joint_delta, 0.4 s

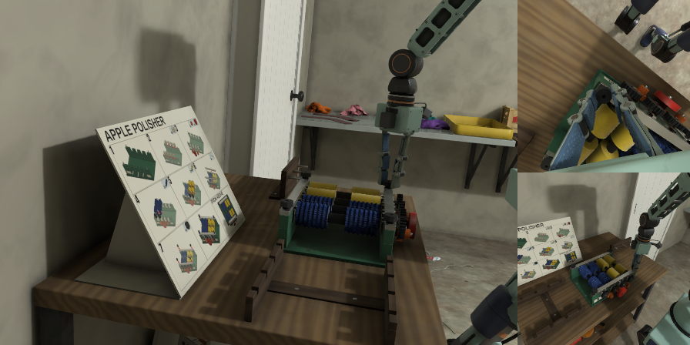R joints 8 15 -11 130 5 36 -73, 370 -114 116, 1 0 -100, -76 65 -1, 27. Torso joints 366. Base. Camera 473 1152 400, 17 -96 -23, -98 -20 7

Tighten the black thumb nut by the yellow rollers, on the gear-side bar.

R409506400502548501997492 B500500500
